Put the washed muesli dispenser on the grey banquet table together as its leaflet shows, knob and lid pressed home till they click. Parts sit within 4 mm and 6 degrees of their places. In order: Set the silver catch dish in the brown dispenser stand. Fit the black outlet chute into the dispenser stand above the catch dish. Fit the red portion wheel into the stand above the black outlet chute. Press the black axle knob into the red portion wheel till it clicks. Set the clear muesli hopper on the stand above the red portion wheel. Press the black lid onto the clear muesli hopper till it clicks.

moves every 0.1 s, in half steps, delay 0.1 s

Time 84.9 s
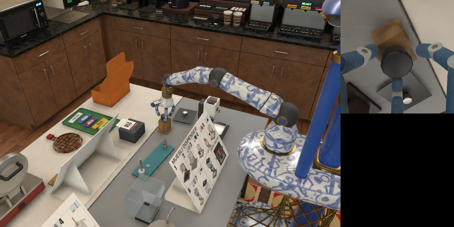C536 R487765604489599506495494600059t500463646i533519646m468519647e554675553

Rt500505500i496498500m504498500
Rt500505500i496498500m504498500
Rm504498500
Rt500505500i496498500m504497500
Rt500505500i496498500m504497500
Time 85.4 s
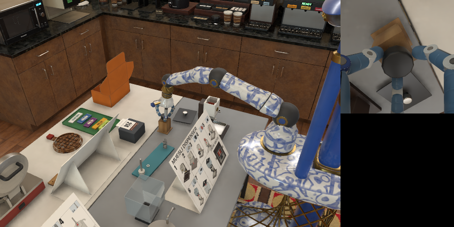C536 R487765604489599506495494600045t500470646i527516646m474515646e554675553

Rt500499500m504497500
Ri501500500m504498500
Rt500512496i487492495m513493495
Rt500524490i474485486m526486485
Rt500532484i464480476m534480475
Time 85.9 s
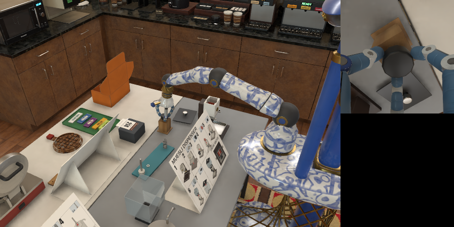C536 R487765604489599506495494600038t500472646i525514646m478513647e554675553

Rt500524489i471483483m528483482
Rt500521491i475485486m524485486
hold
hold
R500482500
R500464500
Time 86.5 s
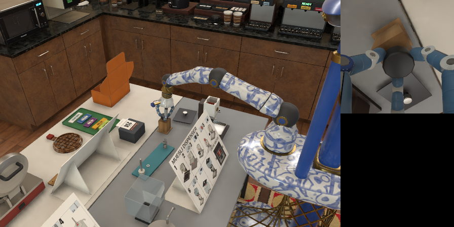C536 R487764604489599506495494600037t500474646i524514646m479513646e554674553

R500448500
R500438502
R498432501t500522490i473484485m525484484
R502434500t500525488i470482482m528482481
R512444503500502502500t500528486i467481479m531480478
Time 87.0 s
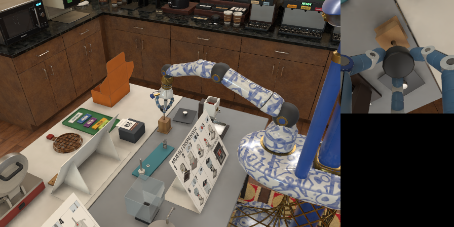C536 R487749605489599506495494600036t500474646i524514646m479513646e556668552

R526452511502504507500t500529485i466480477m533480476
R545454519505504512500
R562452523504506517500t500526487i469482481m530482480
R576450527505508522500t500523489i472484484m527483483
R585448531506510526500t500522490i474484486m525484485
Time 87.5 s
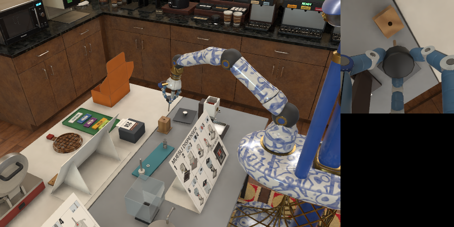C536 R499736609477597510500490600036t500474646i524514646m479513646e566650550

R587450532505510530500t500525488i470482482m528482481
R587454532505510532500t500528486i467481479m531481478
R589456532503510532500t500529485i466480478m533480477
R589458532503510532500
R591462532500510533500
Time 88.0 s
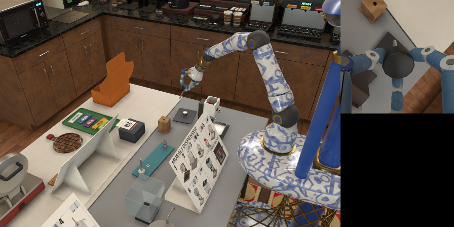C536 R522722618451585518514487598036t500474646i523515646m479513646e592630551

R591464532500508533500
R593466531500508533500
R594470529501506531500
R586478527502504525500
R577486523501504521500
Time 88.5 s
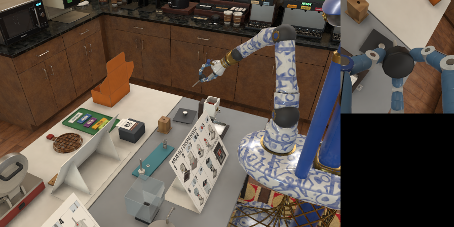C536 R550712627429566525525491596036t500474646i523515646m479513646e622624552

R562494517500504516500
R547498511502502511500t500526487i469481481m530482480
R525500506t500521491i476485487m524485486
R508500502
R500500500500500500500
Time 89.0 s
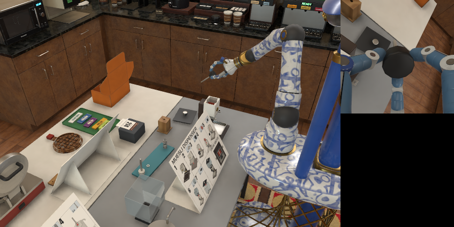C536 R560711630424560527528492596036t500474646i523514646m479513646e628624553

Rm524486486
hold
B499504500
B497511500
B495519500
B494526500
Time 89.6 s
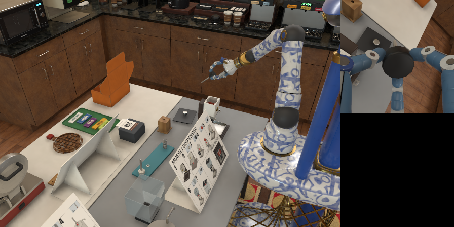C536 R560712628424560527528492596036t500474646i524514646m479513646e628624550

B492532500
B491537500
B490541500
B489544500
B489546500
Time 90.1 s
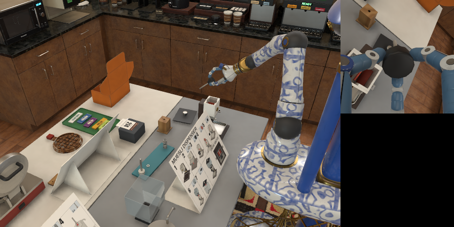C536 R555712606424560527528492596036t500474646i524514646m479513646e623624527

B489546500
B489545500
B490542500
B491538500
B492532500
